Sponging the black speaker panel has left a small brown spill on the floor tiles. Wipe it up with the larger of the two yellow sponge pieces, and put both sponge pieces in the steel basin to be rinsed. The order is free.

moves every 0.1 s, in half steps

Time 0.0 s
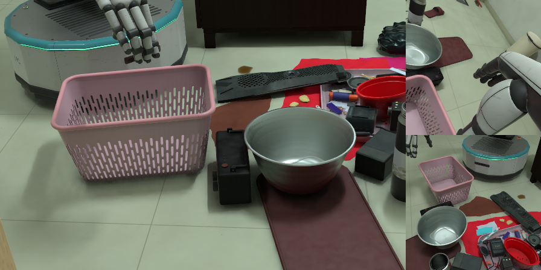C533 R446648593500600500560500420136t521485675i530648677m506649678r482650673l460647646e408519695

R500498500
R500502500
R501514502e500516500
R501530502e500534500
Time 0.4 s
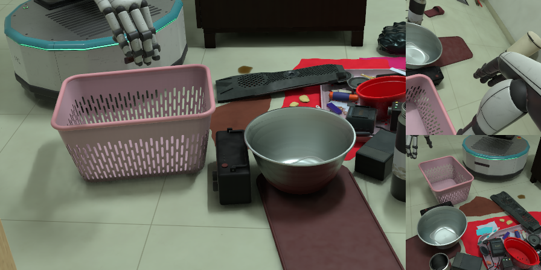C533 R446650593500600500560500420136t521485675i530648677m506649678r482650673l460647646e408520694

R499546503e499546498
R498548501e500546496
R498548501e500544496
R500538500e500540500
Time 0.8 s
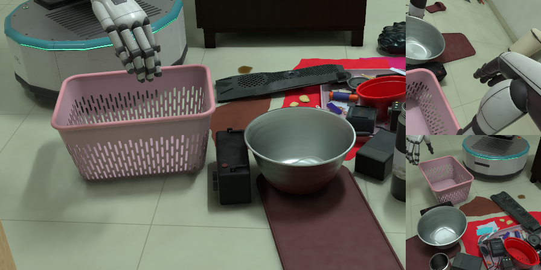C533 R446661593500600500560500420136t521485675i530648677m506649678r482650673l460647646e408530694

R500536500e501540502
R500536500e501540502
R501538502e500542500
R501532502e500538504
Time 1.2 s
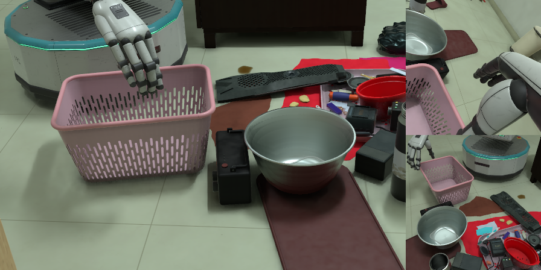C533 R446669593500600500560500420136t521485675i530648677m506649678r482650673l460647646e408539694

R500518500e498528505
hold
hold
hold
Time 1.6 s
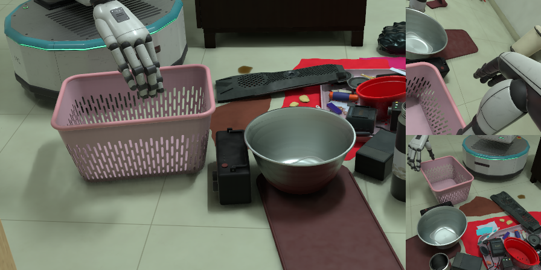C533 R446671593500600500560500420136t521485675i530648677m506649678r482650673l460647646e408542695

hold
hold
Rm500498500
Ri497500500m500479499r500489502l500498501
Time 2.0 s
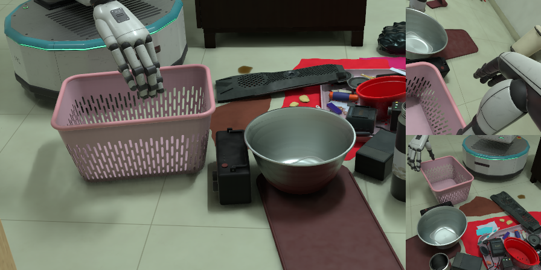C533 R446671593500600500560500420136t521485675i530648677m506649678r482650673l460647646e408542695

Ri494500500m500443482r500447494l502472509
Ri493500499m502425449r502413457l508428497
Rm503444435r504430429l510415458
Rm503477453r502471435l506448433
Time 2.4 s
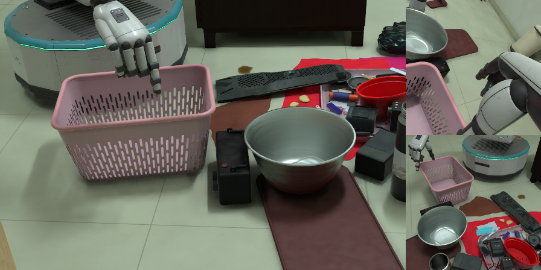C533 R446671593500600500560500420102t521484675i522648676m508567626r484560627l468568637e408542695

Ri499500500r501496469l502486453
Rm500499494l500502480
Rr500500497
Rl501501496
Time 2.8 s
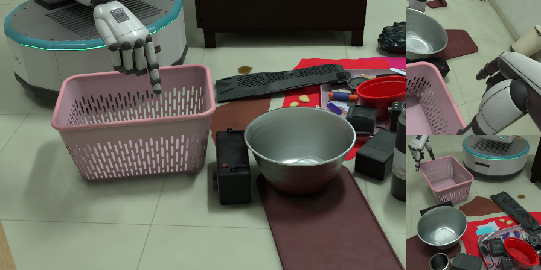C533 R446671593500600500560500420100t521484675i522648676m509562605r485556595l469555587e408542695

R506502508t500505501i500488502
R521506519501498502500t500510501i500483502
R540512531503496505500t500512501i500484501l500500499
R555516544504496507500t500513500i500488500
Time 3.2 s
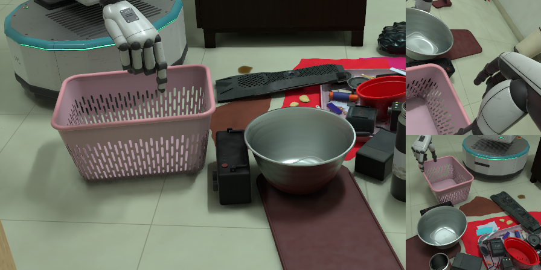C533 R453673598498600502562503421078t522497677i522629678m508562605r486557594l470556585e410542696

R570522555505494506500t500512500i500488500
R577524560503492505500t500512500i500488500
R580526565503492505500t500513500i500488497
R579524564503492505500t500512500i500488489
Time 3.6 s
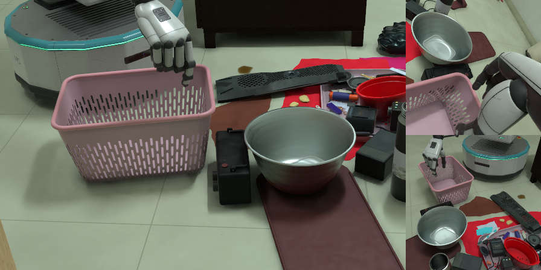C533 R469679611493600504565508425052t522513677i522612676m508562605r486557594l469556585e419541699

R579524564501490506500t500510499i501488481
R579524564500490504500t500509493i502489483
R581524564500490504500t500510485i501497491
R580524563499488503500t500507486i500497498
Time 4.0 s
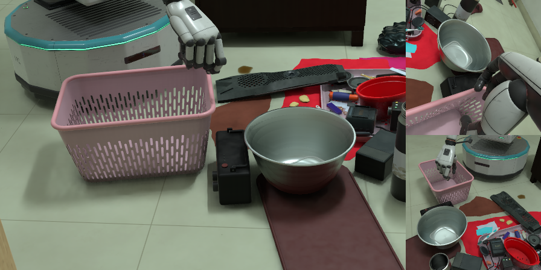C533 R486685625488599503571511430032t522527665i523600657m508562605r486557594l469556585e429542702

R581526564498488501500t500504490i500498500
R577526564498490501500t501504492
R579526564498490501500t501504494
R581528564497488499500t501504497
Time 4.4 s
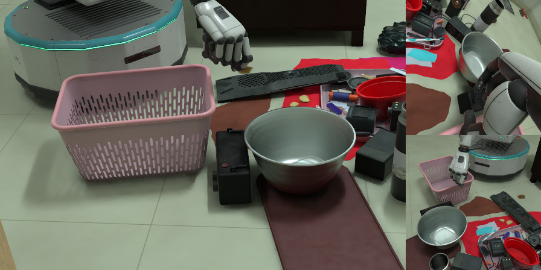C533 R503691639487599501576510436026t523533655i524598657m508562605r486557594l469556585e439545706

R580532563496490497500t501503499
R579536564498490496500t500499501i500498499
R580536561498490496500t500501500i500499500
R578538557498490496500
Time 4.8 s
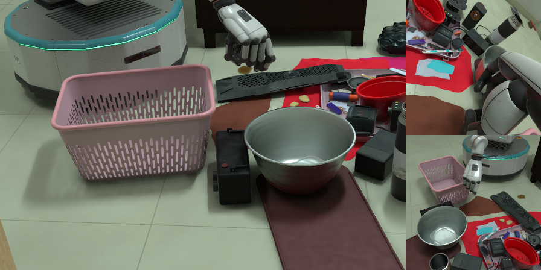C533 R519701652488599498581509442024t523534655i524597657m508562605r486557594l469556585e449550709

R575542556499492494500
R573548557498492492500
R572550554498492492500
R570556555500492491500
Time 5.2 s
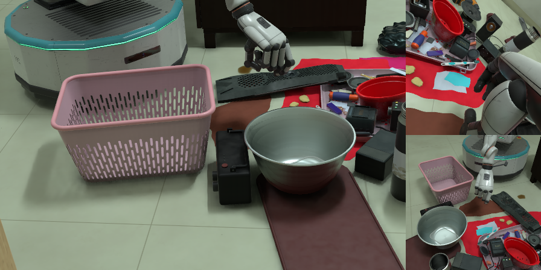C533 R532710662491600496584506447023t523535655i524597657m508562605r486557594l469556585e459560712

R564562553502492490500
R560566548501494488500
R554568545501496488500
R546566539501496488500
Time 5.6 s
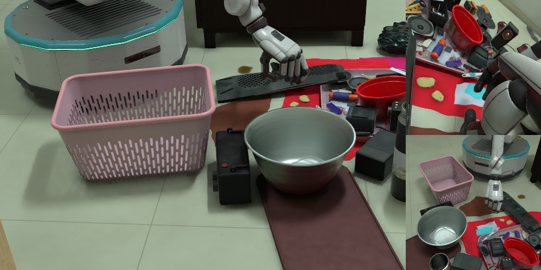C533 R547727675497600497587501451023t523535655i524597657m508562605r486557594l469556585e469574715

R538556530502496490500
R527544522503498492500
R518528513501500493500
hold
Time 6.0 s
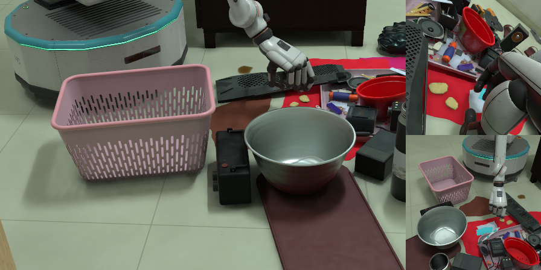C533 R553736679502600498588498453023t523535655i524597657m508562605r486557594l469556585e473584716

R502500499
hold
hold
hold
